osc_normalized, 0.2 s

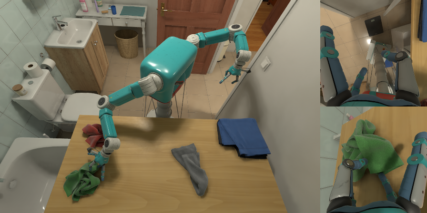R -27 -786 878, -23 -67 -70, 22 67 -71, 40, tips 0 -27 123, 96 0 108, 0 26 123, -92 0 112. L 416 211 1060, 0 0 -100, 87 -49 0, 50, tips 0 32 123, 96 0 108, 0 -32 123, -96 0 108. Base. Camera 393 -787 1881, -28 50 -82, 84 54 4

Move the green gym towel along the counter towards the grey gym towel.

[-0.012, -0.026, -0.002, 0.000, 0.000, 0.000, 0.36, 0.000, 0.000, 0.000, 0.000, 0.000, 0.000, 0.000, 0.000, 0.000, 0.000, 0.000, 0.000, 0.000, 0.000, 0.000, 0.000, 0.000, 0.000, 0.21, 0.000, 0.000, 0.000, 0.000, 0.000, 0.000, 0.000, 0.000, 0.000, 0.000, 0.000, 0.000, 0.000, 0.000, 0.000]
